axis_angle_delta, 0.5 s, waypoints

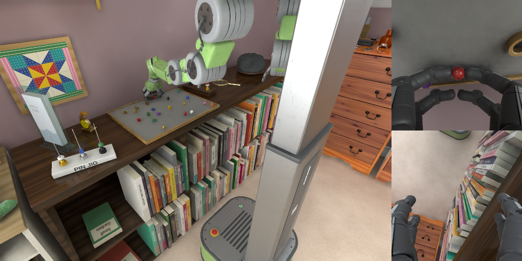R 252 -526 85, 0 0 -100, 91 41 0, 126, tips 18 -74 147, 18 74 147, -18 74 147, -18 -74 147. L 738 38 19, 48 -13 -87, 26 96 0, 15, tips 18 17 130, 18 -14 130, -18 -9 129, -18 9 129. Base. Camera -303 665 549, 61 -57 -55, -69 -72 -3

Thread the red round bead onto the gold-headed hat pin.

right position: 0.0 0.0 0.0
left position: -2.9 4.2 3.0; rotation: 0.43 -0.90 0.08 0.5; gripper: 0.0; thumb: 0.0 -0.2 0.0; index: 0.0 0.3 -0.1; middle: 0.0 0.1 0.0; ring: 0.0 -0.1 0.0
base: 0.1 -0.1 0.0
